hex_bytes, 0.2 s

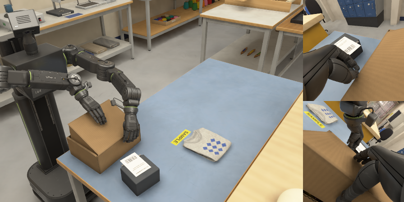R -279 731 989, 13 99 -10, 76 -16 -63, 81, tips 12 -15 102, 17 88 105, 3 90 106, -11 90 102, -24 88 86. L -150 782 898, -32 94 -12, -34 0 94, 0, tips 12 -37 102, 18 -47 106, 3 -48 105, -11 -47 102, -23 -49 91. Base. Camera 882, -2 55 84, 100 4 0

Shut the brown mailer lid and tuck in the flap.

8027F28227B48098010E18067F17F8800800800800800800800800800800800800800800800800800800920800800800800800800800800800800800800800800800800800800
